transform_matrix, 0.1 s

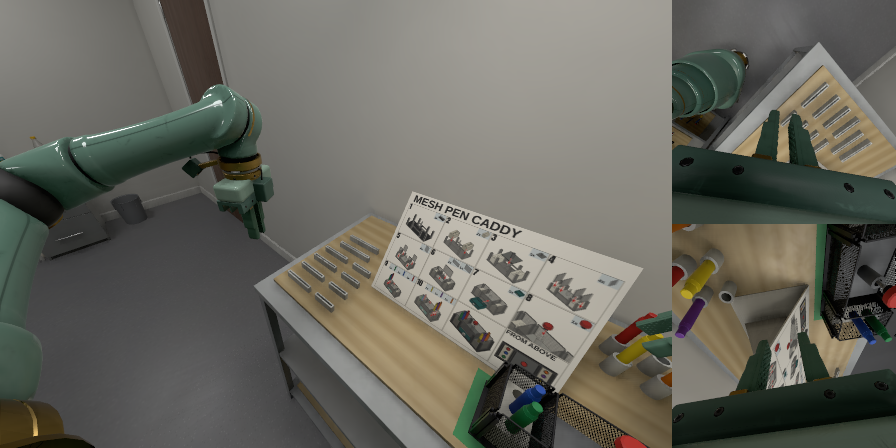R 511 -337 215, 10 36 -93, -96 29 1, 33. L 431 332 279, 0 0 -100, 98 18 0, 13. Base. Camera 150 35 547, 76 33 -56, 39 -92 0
right matrix: -0.267 -0.958 0.101 0.511 -0.888 0.286 0.361 -0.337 -0.375 0.007 -0.927 0.215; gripper: 0.033
left matrix: -0.184 0.983 -0.001 0.431 0.983 0.184 0.003 0.332 0.003 -0.001 -1.000 0.279; gripper: 0.013
base: 0.000 0.000 0.000

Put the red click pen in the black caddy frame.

right matrix: -0.413 -0.896 0.162 0.534 -0.831 0.443 0.336 -0.361 -0.373 0.004 -0.928 0.214
left matrix: -0.184 0.983 -0.002 0.431 0.983 0.184 0.003 0.333 0.004 -0.001 -1.000 0.279
